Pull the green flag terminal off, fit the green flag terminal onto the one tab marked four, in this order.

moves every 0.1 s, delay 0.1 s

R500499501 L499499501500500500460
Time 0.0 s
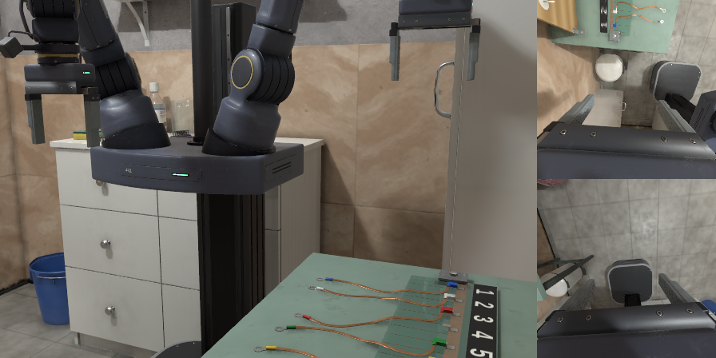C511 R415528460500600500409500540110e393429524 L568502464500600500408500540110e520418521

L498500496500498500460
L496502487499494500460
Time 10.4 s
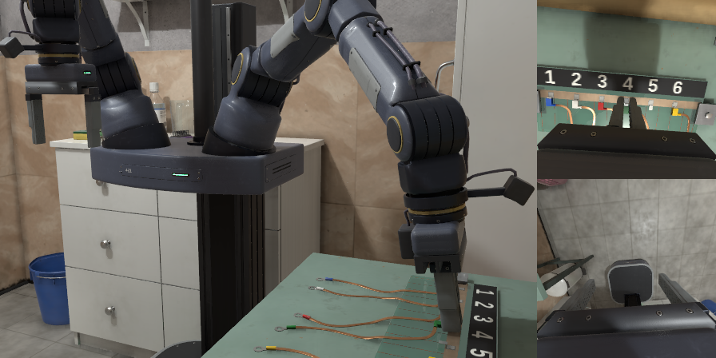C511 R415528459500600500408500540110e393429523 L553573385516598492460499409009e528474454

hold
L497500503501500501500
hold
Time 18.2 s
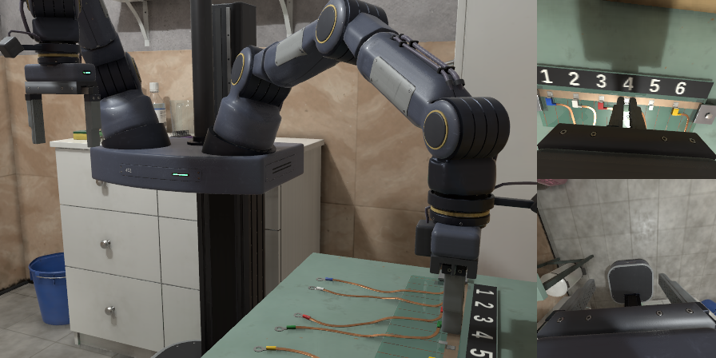C511 R415528460500600500409500540110e393429524 L553573385500600500460500408009e532482454

L498498502500500500500
L500498501500500500515
hold
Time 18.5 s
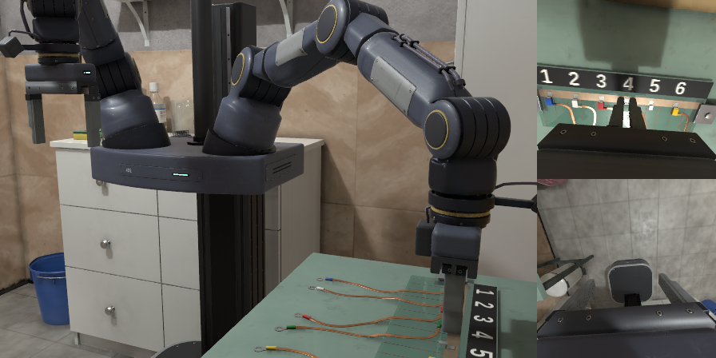C511 R415528460500600500409500540110e393429524 L553573385500600500460500408009e532482454

hold
hold
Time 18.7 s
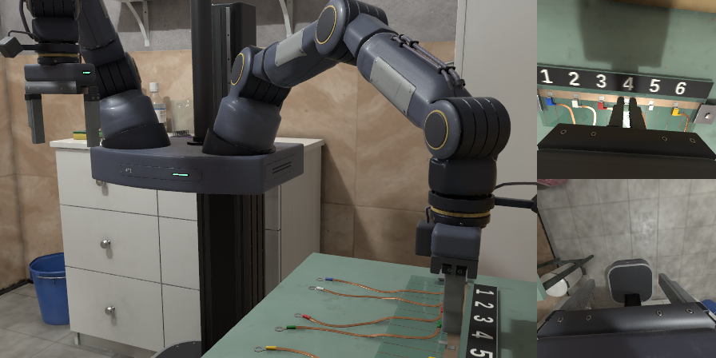C511 R415528460500600500409500540110e393429524 L553573385500600500460500408014e532483454

R500500501
L500493502
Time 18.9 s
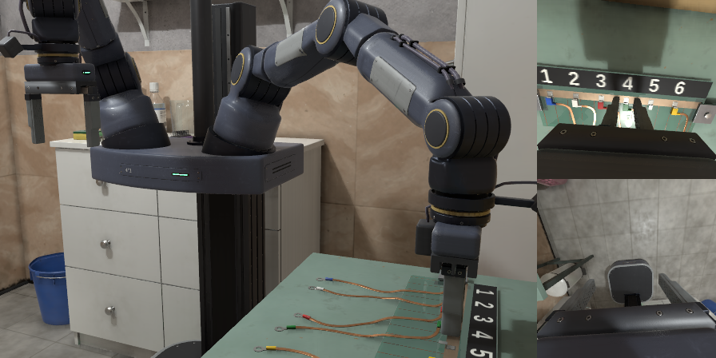C511 R415528460500600500409500540110e393429524 L553573385500600500460500408024e532483454

L500486502
L498473502
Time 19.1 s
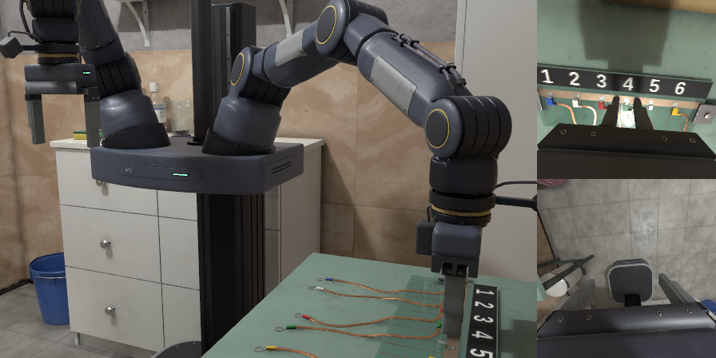C511 R415528460500600500409500540110e393429524 L553572385499600500460500408024e532482454

L496462502
L493457504
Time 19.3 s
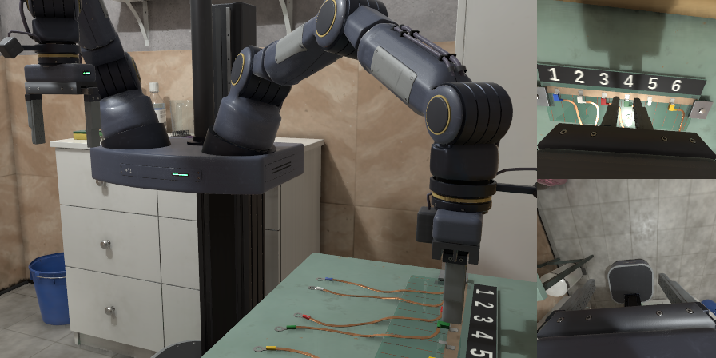C511 R415528460500600500409500540110e393429524 L553567385500600500460500408024e532479455

L492457505
L493466505
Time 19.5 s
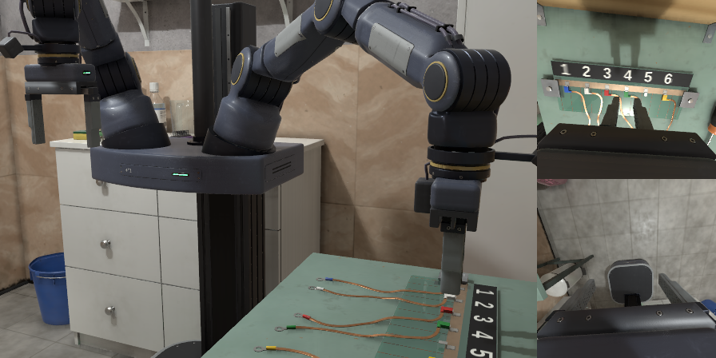C511 R415528460500600500409500540110e393429524 L552558385500600500460500408024e531472456

L495478503
L497489502
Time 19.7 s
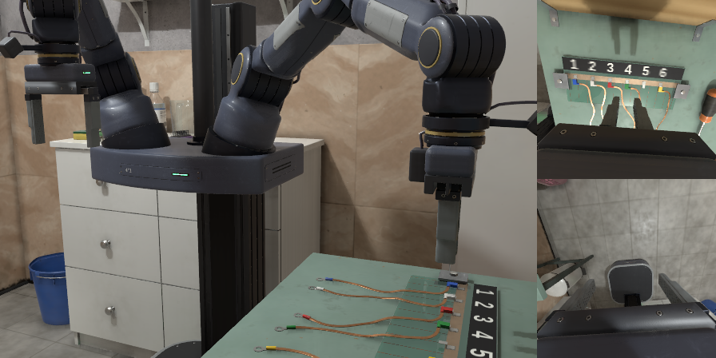C511 R415528460500600500409500540110e393429524 L550550386500600500460500408024e530467458

hold
hold
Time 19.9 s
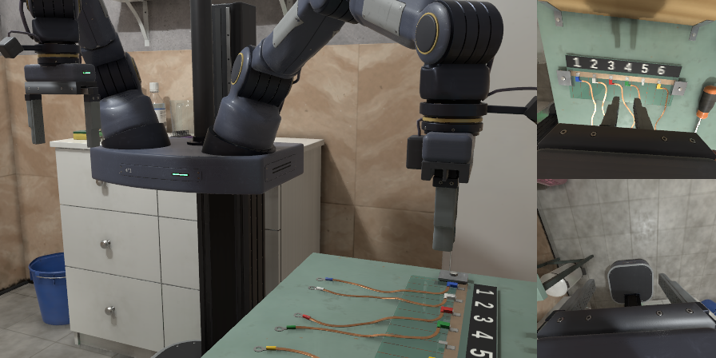C511 R415528460500600500409500540110e393429524 L550548386500600500460500408024e530465459

hold
hold
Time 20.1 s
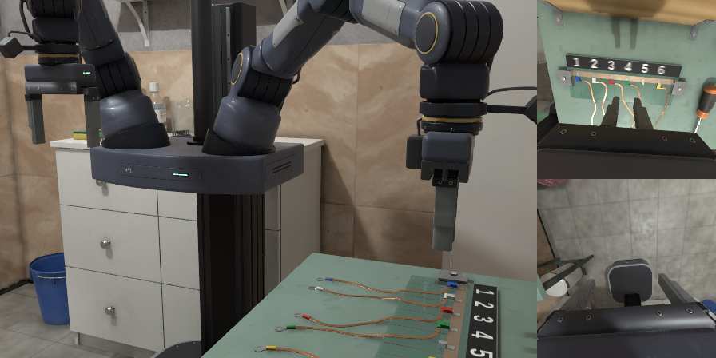C511 R415528460500600500409500540110e393429524 L550548386500600500460500408024e530465458

hold
hold
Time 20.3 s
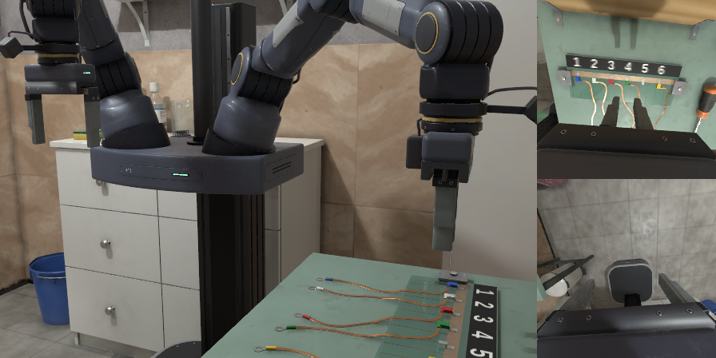C511 R415528460500600500409500540110e393429524 L550548386500600500460500408024e530465458

hold
hold
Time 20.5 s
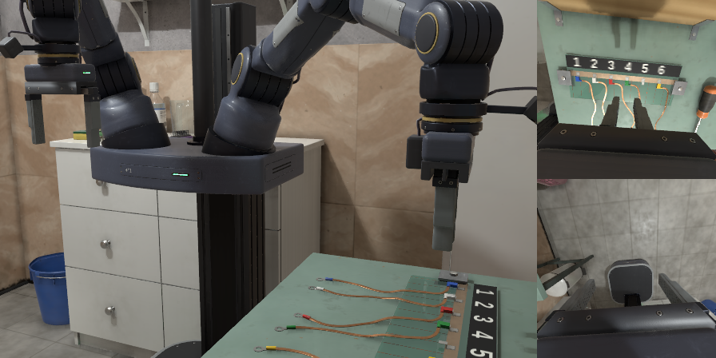C511 R415528460500600500409500540110e393429524 L550548386500600500460500408024e530465458

hold
hold
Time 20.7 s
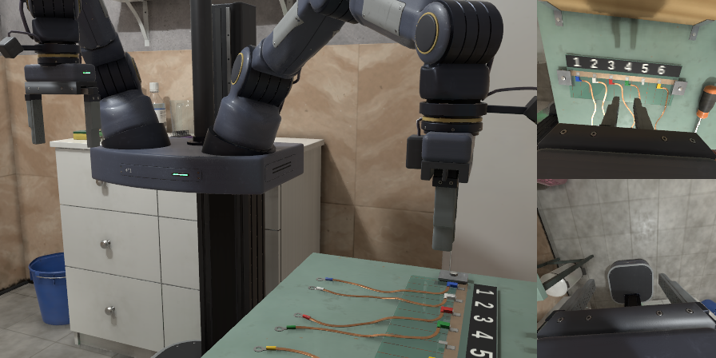C511 R415528460500600500409500540110e393429524 L550548386500600500460500408024e530466458

done
